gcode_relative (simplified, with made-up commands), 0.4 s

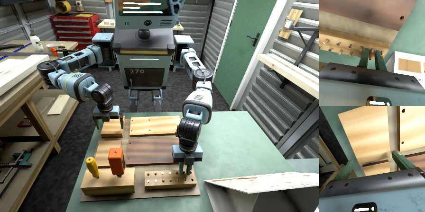R 487 -177 877, 0 1 -100, 0 100 1, 110. L 738 166 860, 28 -1 -96, 0 100 -1, 19. Base. Camera 1045 13 1461, -78 8 -63, 7 100 4

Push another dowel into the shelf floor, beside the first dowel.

T2 G91 G1 X0.0 Y0.4 Z-0.4 A0.0 B0.0 C0.0 S0.2
